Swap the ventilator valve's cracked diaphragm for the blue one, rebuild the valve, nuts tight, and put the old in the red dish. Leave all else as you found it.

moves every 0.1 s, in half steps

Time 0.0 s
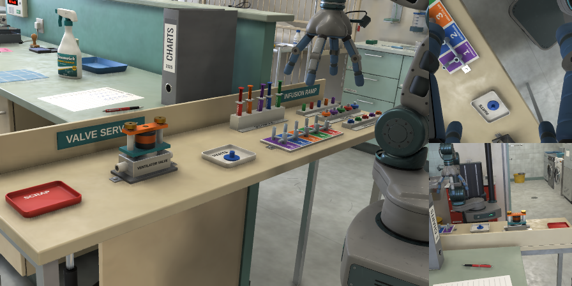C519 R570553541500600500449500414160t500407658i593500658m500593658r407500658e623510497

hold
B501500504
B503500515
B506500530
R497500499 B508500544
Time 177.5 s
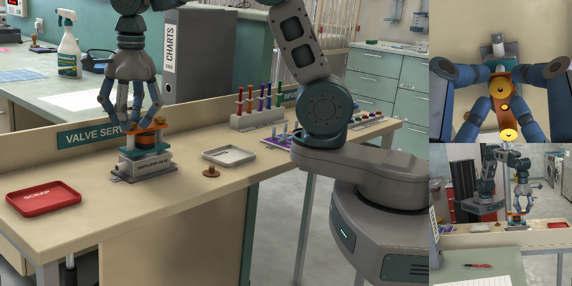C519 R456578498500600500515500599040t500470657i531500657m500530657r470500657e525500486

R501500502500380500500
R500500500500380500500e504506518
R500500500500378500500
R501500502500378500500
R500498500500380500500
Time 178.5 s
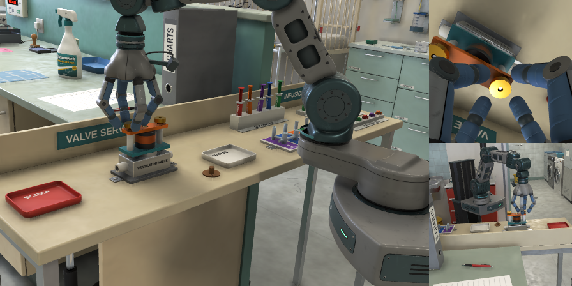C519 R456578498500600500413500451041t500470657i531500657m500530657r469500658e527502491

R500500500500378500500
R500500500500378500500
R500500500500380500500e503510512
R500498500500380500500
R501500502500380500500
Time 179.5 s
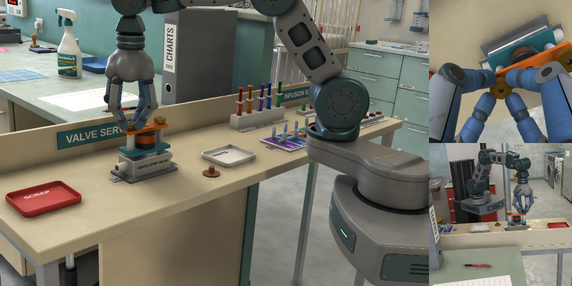C519 R456578498500600500590500456023t500480658i522500657m500522658r479500658e527505495

R500500500500496500500t500504498i496500498m500493497r506500497
Rt500510495i488500494m500485493r514500493
Rt500511495i486500493m500483492r517500492
R500500500501508502500
R500500500501550502500r515500493
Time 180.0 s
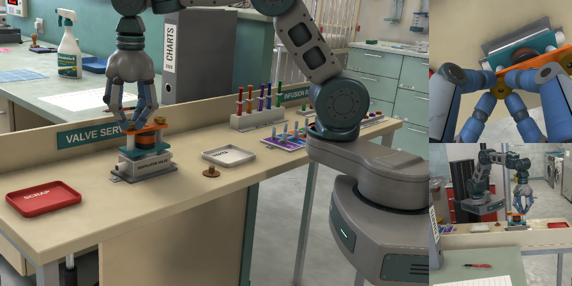C519 R456578498500600500591500459021t500481657i520500657m500521657r480500657e527505495

R500498500500596500500
R500500500499616498500i486500493m500484492r516500492e498498496
R500500500500620500500t500512495i484500492m500481491r518500491
R500498500500622500500t500513494i482500491m500479490r519500490
R500500500500622500500i481500490m500479489r521500489
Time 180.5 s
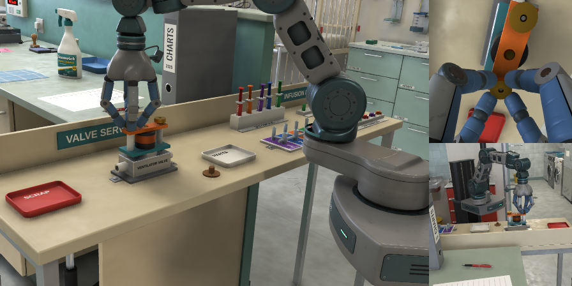C519 R456578498500600500514500401020t500481657i520500657m500520657r480500657e527503493

R500500500500620500500
R500498500500620500500e496500497
R500500500499622498500
R500500500500622500500
R499500498500620500500
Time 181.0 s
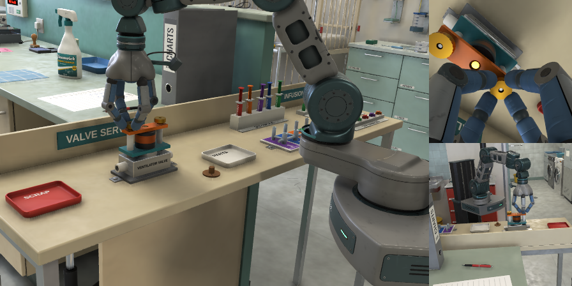C519 R456578498500600500417500444020t500481657i520500657m500520657r481500657e527502492

R500500500500620500500
R498500501500620500500
R498500501500622500500
R498500501500622500500
R498500501500622500500e498496496
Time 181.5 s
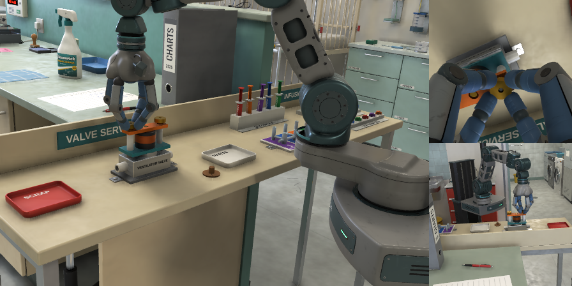C519 R456579498500600500414500551020t500481657i520500657m500520657r481500657e526501489

R498500501500620500500
R498500501500620500500
R498500501500622500500
R498500501501622502500
R498500501501620502500
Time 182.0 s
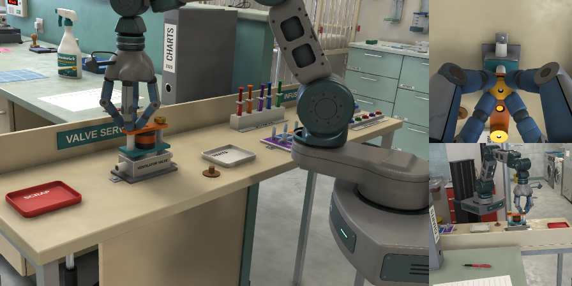C519 R456579498500600500508500600020t500481657i520500657m500520657r480500657e525499486

R500500500500620500500
R500498500500622500500
R501498502500622500500t500510495i486500492m499484492r516500492e498500492
R501498502500620500500t500503499i495500498m500494498r505500498
R501498502500604500500t500499500i501500500m500501500r499500500
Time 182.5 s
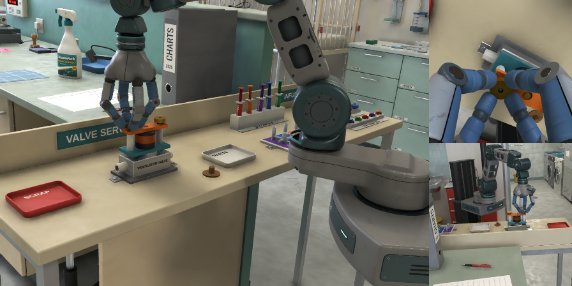C519 R456579498500600500589500546021t500481657i520500657m500520657r480500657e525499483

R500498500500522500500t500497500i503500500m500503500r497500500
R500496500500432500500t500495500i505500500m500505500r495500500
R500498500500388500500t500490500i510500500m500509500r491500500
R500500500500378500500i508500501
R500500500500378500500t500495500m500505500
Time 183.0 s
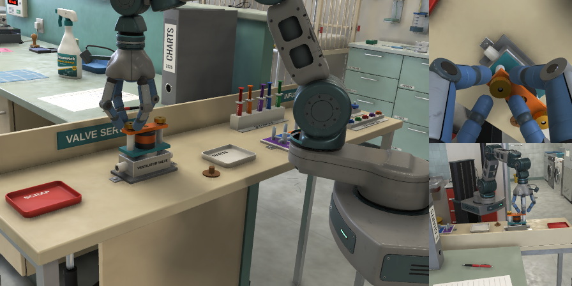C519 R456578498500600500566500575039t500471657i529500657m500529658r472500658e525499484

R500500500500378500500i501500500r498500500
R500500500500380500500e505504520
R500500500500380500500
R501500502500380500500
R500500500500378500500
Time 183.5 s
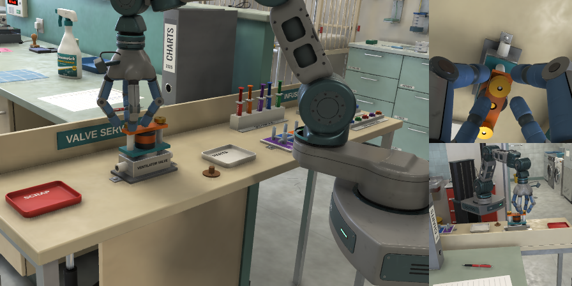C519 R456578498500600500461500592042t500469657i530500657m500531658r470500658e526500488

R499500498500378500500
R500500500498380501500
R500500500500380500500
R500500500500380500500
R500500500500380500500
